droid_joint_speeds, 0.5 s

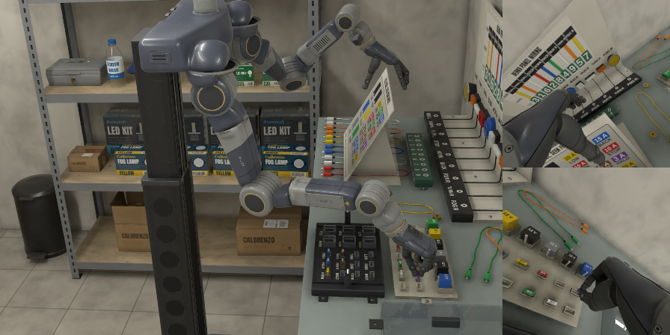R joints -2 23 24 75 3 -60 -20, 576 -299 51, 1 0 -100, 100 -7 1, 0, tips 15 39 124, 17 53 125, 6 44 64, -10 41 57, -21 41 52. L joints 56 58 -49 105 46 -98 19, 510 302 322, 0 0 -100, -100 0 0, 96, tips 15 12 123, 21 -106 124, 4 -106 125, -13 -107 122, -28 -104 102. Torso joints 730. Base. Camera 406 -1758 1035, -14 89 -43, 99 13 -5

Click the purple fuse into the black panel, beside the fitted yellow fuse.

[-0.13, -0.64, -0.01, 0.75, 0.17, -0.07, 0.18, 1.00, 0.000, 0.000, 0.000, 0.000, 0.000, 0.000, 0.000, 0.002, -0.002, 0.000, 0.002, -0.002, -0.001, 0.003, -0.002, 0.00, 0.00, 0.00, 0.00, 0.00, 0.00, 0.00, 0.00, 0.000, 0.000, 0.000, 0.000, 0.000, 0.000, 0.000, 0.000, 0.000, 0.000, 0.000, 0.000, 0.000, 0.000, 0.000, 0.000, 0.000, 0.000, 0.000]
